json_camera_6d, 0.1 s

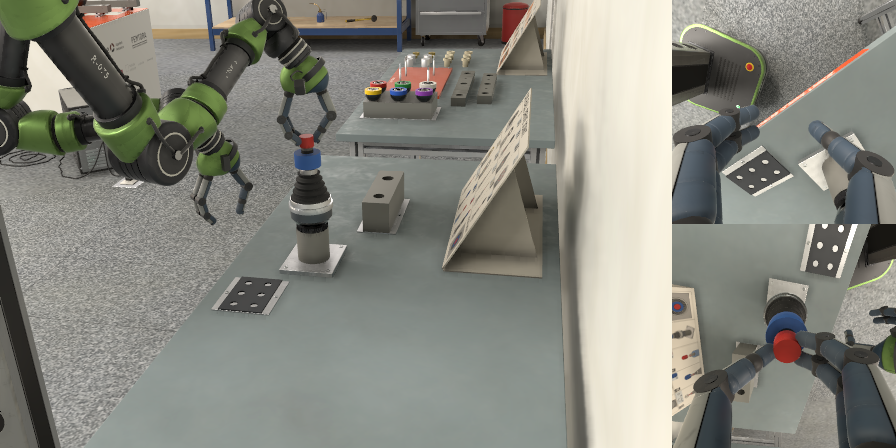R -54 -170 1440, 5 91 41, -100 5 0, 17, tips 0 -16 144, 12 20 145, -12 16 146. L -231 -26 1553, 4 91 41, 84 -26 48, 50, tips 0 35 146, 12 -33 147, -12 -33 147. Base. Camera 706, -5 -91 -41
{"right": {"position": [-0.054, -0.170, 1.440], "rotation": [0.019, 0.413, -0.911, -0.999, 0.050, 0.002], "gripper": 0.017, "thumb": [0.000, -0.016, 0.144], "index": [0.012, 0.020, 0.145], "middle": [-0.012, 0.016, 0.146]}, "left": {"position": [-0.231, -0.026, 1.553], "rotation": [-0.543, -0.325, 0.775, 0.839, -0.259, 0.479], "gripper": 0.050, "thumb": [0.000, 0.035, 0.146], "index": [0.012, -0.033, 0.147], "middle": [-0.012, -0.033, 0.147]}, "base": [0.000, 0.000, 0.000]}

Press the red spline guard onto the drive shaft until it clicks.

{"right": {"position": [-0.055, -0.170, 1.439], "rotation": [0.019, 0.412, -0.911, -0.999, 0.052, 0.003], "gripper": 0.002, "thumb": [0.000, 0.007, 0.133], "index": [0.012, -0.001, 0.137], "middle": [-0.012, -0.003, 0.138]}, "left": {"position": [-0.231, -0.026, 1.553], "rotation": [-0.543, -0.326, 0.774, 0.839, -0.259, 0.479], "gripper": 0.050, "thumb": [0.000, 0.034, 0.145], "index": [0.012, -0.033, 0.147], "middle": [-0.012, -0.033, 0.147]}, "base": [0.000, 0.000, 0.000]}
